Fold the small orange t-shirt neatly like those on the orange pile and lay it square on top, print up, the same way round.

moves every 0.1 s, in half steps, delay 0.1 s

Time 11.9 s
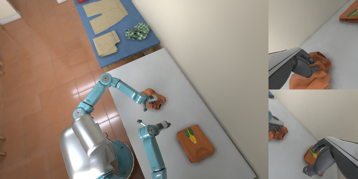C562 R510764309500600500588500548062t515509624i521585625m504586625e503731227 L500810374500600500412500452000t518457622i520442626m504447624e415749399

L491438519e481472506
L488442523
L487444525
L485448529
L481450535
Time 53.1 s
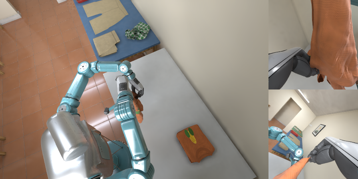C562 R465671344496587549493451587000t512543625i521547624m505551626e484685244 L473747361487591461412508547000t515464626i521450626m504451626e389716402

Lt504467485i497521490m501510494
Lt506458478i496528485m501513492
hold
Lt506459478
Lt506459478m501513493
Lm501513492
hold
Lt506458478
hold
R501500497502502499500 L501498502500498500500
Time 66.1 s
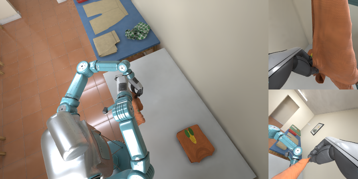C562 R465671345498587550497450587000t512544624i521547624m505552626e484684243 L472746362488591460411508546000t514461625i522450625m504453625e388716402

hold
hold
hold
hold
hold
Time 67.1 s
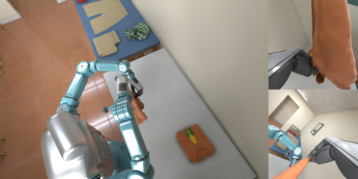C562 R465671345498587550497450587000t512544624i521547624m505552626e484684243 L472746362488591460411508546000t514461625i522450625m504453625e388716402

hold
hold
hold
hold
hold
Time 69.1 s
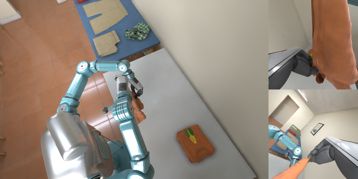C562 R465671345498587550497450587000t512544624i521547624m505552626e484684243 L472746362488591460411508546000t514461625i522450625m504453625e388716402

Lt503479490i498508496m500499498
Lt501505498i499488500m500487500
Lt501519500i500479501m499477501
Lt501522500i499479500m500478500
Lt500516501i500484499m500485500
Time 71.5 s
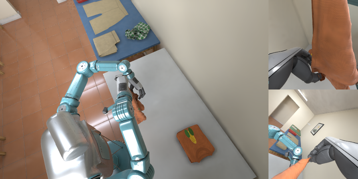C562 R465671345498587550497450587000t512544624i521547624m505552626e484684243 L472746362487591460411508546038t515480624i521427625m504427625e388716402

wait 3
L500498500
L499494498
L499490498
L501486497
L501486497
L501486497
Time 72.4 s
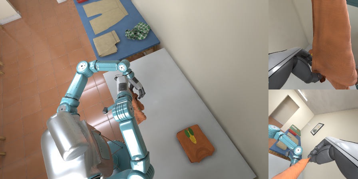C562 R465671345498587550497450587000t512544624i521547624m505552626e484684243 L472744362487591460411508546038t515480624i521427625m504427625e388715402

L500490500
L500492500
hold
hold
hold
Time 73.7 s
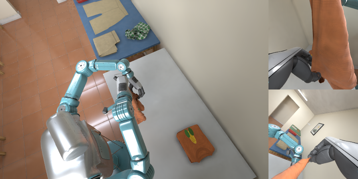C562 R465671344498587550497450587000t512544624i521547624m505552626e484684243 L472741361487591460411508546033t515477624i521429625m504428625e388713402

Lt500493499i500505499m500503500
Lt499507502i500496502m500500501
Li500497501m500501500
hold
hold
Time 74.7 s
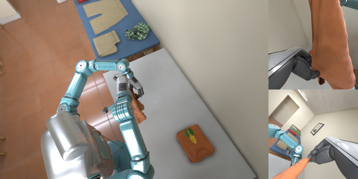C562 R465671345498587550497450587000t512544624i521547624m505552626e484684243 L472741360488591460411508546019t515470625i521436626m504435625e388713402

Lt500495500i500506500m500505500
Lt500495500i500506500m500505500
Lt500495500i500506500m500505500
Lt500495500i500507500m500505500
Lt500494500i500507499m500505500
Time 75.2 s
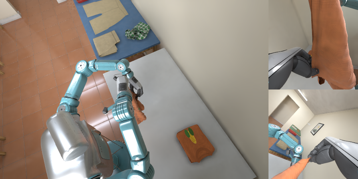C562 R465671345498587550497450587000t512544624i521547624m505552626e484684243 L472741360487591460411508546003t515463625i521445626m504443625e388713402

Lt500494500i500507498m500505500
Lt500492499m500506500
Lt500497499i499503499m500506499
Lt501492497i499505498m500503498
Lt503476491i498515494m501507496
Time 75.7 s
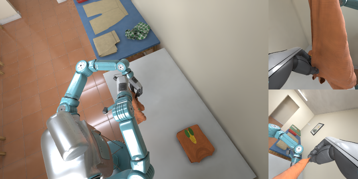C562 R465671345498587550497450587000t512544624i521547624m505552626e484684243 L472741360487591460411508546000t514462626i521448626m504449626e388713402

Lt505463483i497523489m501511494
Lt506457477i496527485m501513492
hold
Lm501514492
hold
Lm498514492
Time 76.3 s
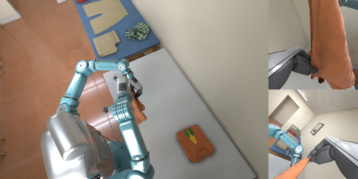C562 R465671345498587550497450587000t512544624i521547624m505552626e484684243 L472741360488591460411508546000t514460625i522449626m507448626e388713402

hold
hold
Li496526486
hold
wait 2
R504500494500502500500 L505494506499496498500
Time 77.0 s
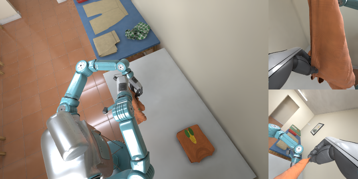C562 R465671345498587550497450587000t512544624i521547624m505552626e484684243 L472741360487591460411508546000t513459625i522450625m503448626e388713402

R508500488500506500500 L510488517498492496500
R511502482500512500500 L516480530498488495500
R516504477500516500500 L519474537499484492500
R524504471500518500500 L522468543498478490500
R529506467500520500500e501490458 L522464543500474489500
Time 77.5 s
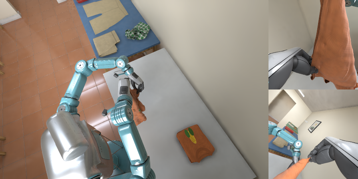C562 R469672340503587550505450586000t512544624i521547624m505552626e484683238 L476736367496591458408513536000t513459625i522450625m503449626e387712402

R532506468500522500500 L517462538501474488500
R533504467500524500500 L511460530501476488500
R539504469500524500500 L507460525504476489500
R543506469501522502500 L505458522507474490500e476474500
R548508470503522503500 L506456517506474489500e473472499
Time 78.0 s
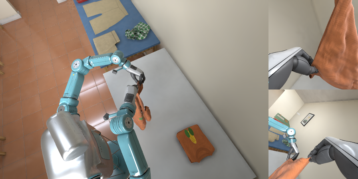C562 R478674332513586549523450583000t512544624i521547625m505552626e485681228 L480726376515591461404522515000t513459625i522450625m503448626e382709403

R555508471504524505500 L503454516506474489500
R556506474505522506500 L502456514506474489500
R558506478505522506500 L501456513508476488500
R559508480504522505500 L500456509508476488500
R560506482503520503500 L500456504507476490500
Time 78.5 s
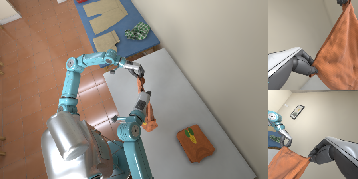C562 R493676325518585549542448574000t512544624i521547625m505552626e486684221 L481714380532590472405532494000t513459625i522450626m503448626e376703402

R559506484503518501500 L499456498507478490500
R560506486503518501500 L499458494507478490500
R560506488504518500500 L499458487508478490500e491468489
R564504491504516498500 L499458483508478490500
R567504492502516499500 L501458478507478492500
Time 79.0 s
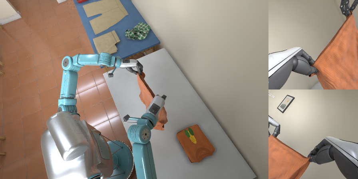C562 R510677321525584549554446565000t512544624i521547625m505552626e487686218 L482702379545588486412542477000t513459625i522450626m503448626e373696401

R566504494501516497500 L502458475508478494500
R565506499503514497500 L502460471508478494500
R563506504503514497500 L502464466508480494500
R561504509503514497500 L503468463510480493500
R558504517502514495500 L503472463510480493500
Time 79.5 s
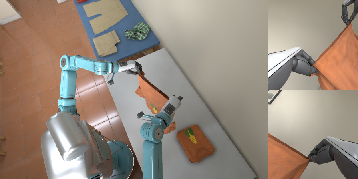C562 R528678320533582546561444556000t512544624i521547625m505551626e489688220 L482692372552585502421549464000t513459625i522450626m503448626e375687396

R555506524500514496500 L504476461508480494500e522456466
R552508527500514496500 L505480458509480496500
R550506528501512493500 L506480451512480497500
R551508530500512491500 L508484441513478499500
R552510531500514491500 L511484433511478500500
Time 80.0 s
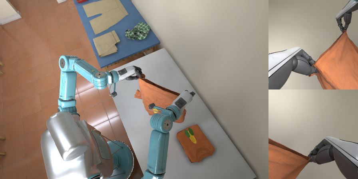C562 R542680327542580542564441549000t512544624i521547625m505551626e489689230 L484686361553582521430556455000t513459625i522450626m503448626e382676386

R551510530499514492500 L512486431511480500500e545454425
R547508527498510490500 L511490433512482501500e542460424
R541506523498508490500 L508494441512484501500e538468430
R532504518500508491500 L507494453507488501500
R522504514 L505498467504492500500
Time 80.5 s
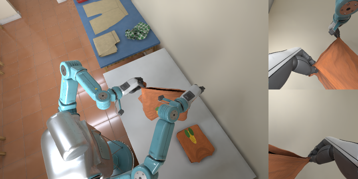C562 R555682334552577536564437544000t512544624i521547625m505551626e487690244 L486683345548579537438561450000t513459625i522450626m503448626e394665368

R510502508501504497500 L503500483
R503500503499502498500
L498500501500500500500
hold
hold
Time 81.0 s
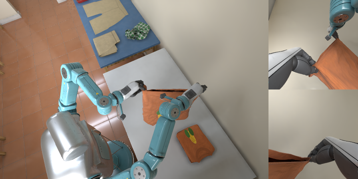C562 R557683335554576535564436542000t512544624i521547625m505551626e486691247 L487683342547579540440562449000t513459625i522450626m503448626e397663362

L500498500
hold
hold
hold
hold
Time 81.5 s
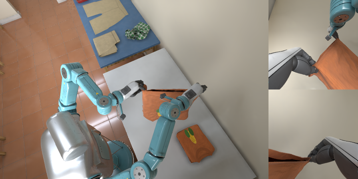C562 R557682335554576535564435542000t511544624i521547624m505551626e486691247 L487683342547579540440562449000t513459625i522450626m503448626e397663362

hold
hold
hold
L500500500
hold
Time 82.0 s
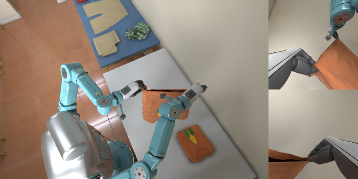C562 R557682335554576535564436542000t511544624i521547624m505551626e486691247 L487683342547579540440562449000t513459625i522450626m503448626e397663362

hold
hold
hold
hold
hold
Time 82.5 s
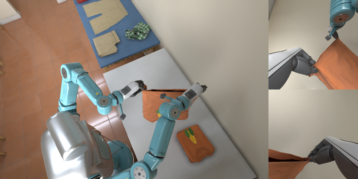C562 R557682335554576535564436542000t511544624i521547624m505551626e486691247 L487683342547579540440562449000t513459625i522450626m503448626e397663362

hold
hold
hold
hold
B502505506
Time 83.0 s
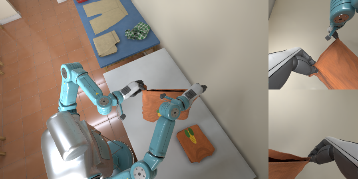C562 R557682335554576535564436542000t511544624i521547624m505551626e486691247 L487683342547579540440562449000t513459625i522450626m503448626e397663362

B505514517
B509526531
B513538544
B516547554
B518553561
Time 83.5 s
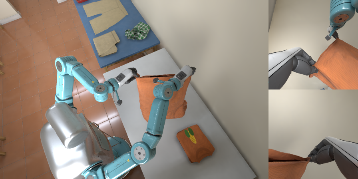C562 R547683368550576541559436549000t511544624i521547624m505552626e486691268 L476683367542579545446562443000t513459625i522450626m503448626e387663375

R498500501 B519557566
B519559569
B518559568
B517555563
B516548556
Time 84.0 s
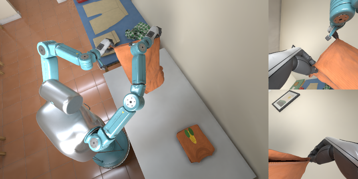C562 R508683440538577552544436563000t511544624i521546624m505552626e475691327 L440683421530579554462561431000t513459625i522450626m503448626e352663405

Ri497478487 B513540547
B510530536
B506518522
B503507509
hold
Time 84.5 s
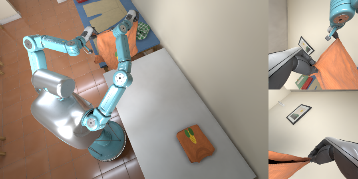C562 R478683475530577557535436568000t510544624i521545624m505552626e460691362 L413683446522579557472561426000t513459625i522450626m503448626e326663420

hold
hold
hold
hold
hold
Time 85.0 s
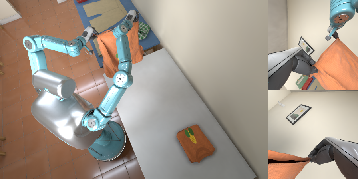C562 R479683474530576557535436568000t510544624i521545624m505552626e460691362 L414683446522579558472562426000t513459625i522450626m503448626e326663420

hold
hold
hold
hold
hold
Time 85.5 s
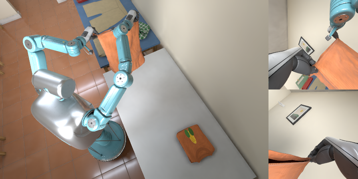C562 R479683474530576557535436568000t510544624i521545624m505552626e460691363 L414683446522579558472562426000t513459625i522450626m503448626e326663420

hold
hold
hold
hold
hold
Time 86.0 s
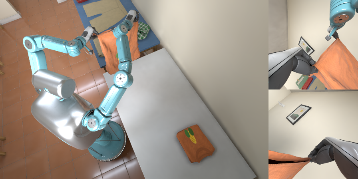C562 R479683474530576557535436568000t510544624i521545624m505552626e460691363 L415683446522579558472562426000t513459625i522450626m503448626e326663420

hold
hold
hold
hold
hold
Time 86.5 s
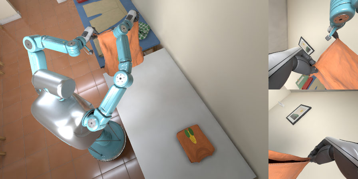C562 R479683474530576557535436568000t510544624i521545624m505552626e460691363 L415683446522579558472562426000t513459625i522450626m503448626e326663420

hold
hold
hold
hold
hold
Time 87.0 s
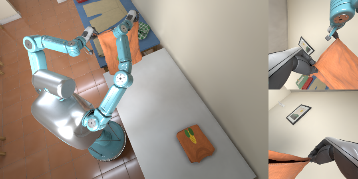C562 R479683474530576557535436568000t510544624i521545624m505552626e460691363 L415683446522579558472562426000t513459625i522450626m503448626e326663420

hold
hold
hold
hold
hold
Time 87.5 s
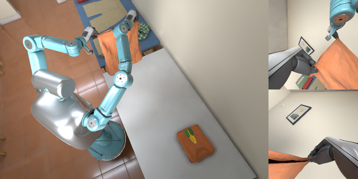C562 R479683474530576557535436568000t510544624i521545624m505552626e460691363 L415683446522579558472562426000t513459625i522450626m503448626e326663420

hold
hold
hold
hold
hold
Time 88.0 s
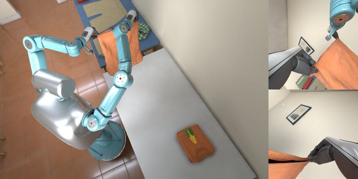C562 R479683474530576557535436568000t510544624i521545624m505552626e460691363 L415683446522579558472562426000t513459625i522450626m503448626e326663420

hold
hold
hold
hold
hold
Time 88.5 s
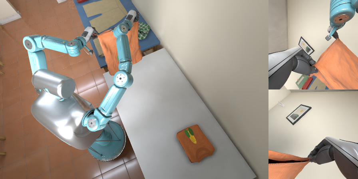C562 R479683474530576557535436568000t510544624i521545624m505552626e460691363 L415683446522579558472562426000t513459625i522450626m503448626e326663420

R503508503 L503508503
R506516508 L507516506
R513528514 L512528512
R516536517500498500500 L516536515498500501500
R517544519 L518544516
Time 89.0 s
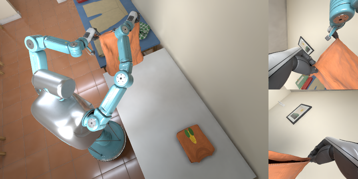C562 R481687476530576557535436568000t510544624i521545624m505552626e460692364 L416687447522579557472561426000t513459625i522450626m503448626e327665421

R519550518498498501500 L520548515498500501500
R518550516 L518550511496502502500e518514511
R517550512498500501500 L516550510e516514510
R512550508496500502500 L512550508496500502500e514516511
R510548507 L510548507496500500500e514516511
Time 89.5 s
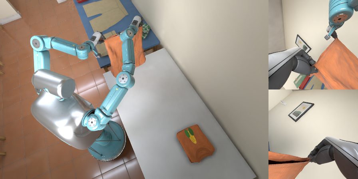C562 R485700480529578556535437569000t510544624i521545624m505552626e462699366 L421700451521581555471559425000t513459625i522450626m503448626e332669425

R508548503497500503500 L506546504496502500500
R505546498497500503500 L504546498496502500500
R506546489495502502500 L506546489494504501500
R509546481493502503500 L509544481494504501500
R514544472491502504500 L513544470492506501500
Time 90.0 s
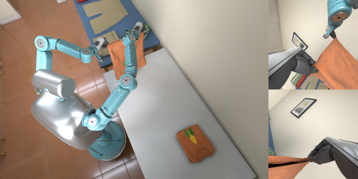C562 R487713479527580553537441572000t510544624i521545624m505552626e465704365 L423713450522583551469555423000t513459625i522450626m503448626e335673428

R516544468491504504500 L516544467492506501500e518508501
R517542466491504504500 L515544465491506500500e520508500
R516542467494502505500 L514542467491506500500e519512502
R516542467494502505500 L515540469491508500500e517514503
R515542469494504505500 L515540469491508500500
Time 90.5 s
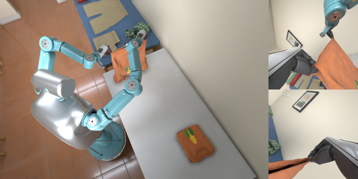C562 R491724470525585547541447574000t510544624i521546624m505552626e473707358 L427724441524587543464550421000t513459625i522450626m503448626e340676429

R515540469496504506500 L514540467493506499500
R516538468496504506500 L514538467493506499500
R517538466495502504500 L516538467491506500500
R517540466495502504500 L516538467491508500500
R517540466496502506500 L516540467491508500500
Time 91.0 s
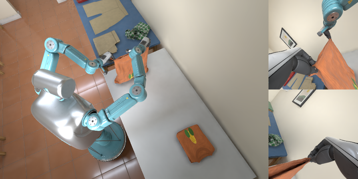C562 R495735461523588542545452575000t510544624i521546624m505552626e479711350 L431735432527590535459544420000t513459625i522450626m503448626e346681429

R516538467496504506500 L516538467493506499500e523514496
R515536465495504504500 L516536467493506499500e522512495
R517536464495504504500 L515536465492508497500e521516497
R518536463498504505500 L515536465490508498500
R518536463498504505500 L515536465490508498500
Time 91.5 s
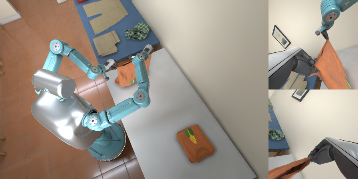C562 R500745452520590539550457575000t510544624i521546624m505552626e484715342 L435745422531591527454539420000t513459625i522450626m503448626e352685429

R518536463496504506500 L517534464490508498500
R518534463496504506500 L517534464492510497500
R517534464497504508500 L517534464492510497500e519534507
R518534463499504507500 L517534464490510498500e518546511
R518532463499504507500 L517534464490510498500e517554514
